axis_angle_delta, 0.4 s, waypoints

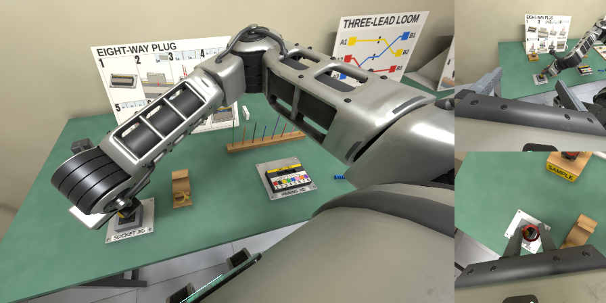R 355 95 85, 42 21 -88, 46 -89 0, 33. L 207 335 387, 72 -47 -51, -58 -81 -8, 110. Base. Head -29 50. Camera 107 -36 444, 56 -31 -77, -48 -88 0

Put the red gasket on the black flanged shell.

right position: -0.5 1.8 -1.0; rotation: 0.85 -0.48 0.23 0.3; gripper: 3.1
left position: 0.0 0.0 0.0
base: 0.0 0.0 0.0
head: 0.1 -0.1
